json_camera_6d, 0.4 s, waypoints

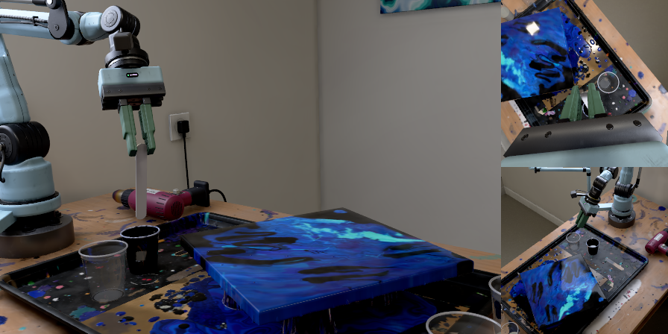R -168 -33 829, 21 94 -26, -93 11 -35, 17. Camera 346, -5 -98 -19
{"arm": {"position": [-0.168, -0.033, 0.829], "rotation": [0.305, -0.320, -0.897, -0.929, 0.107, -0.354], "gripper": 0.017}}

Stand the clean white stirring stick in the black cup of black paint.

{"arm": {"position": [-0.170, -0.030, 0.825], "rotation": [0.303, -0.320, -0.898, -0.930, 0.108, -0.352], "gripper": 0.000}}
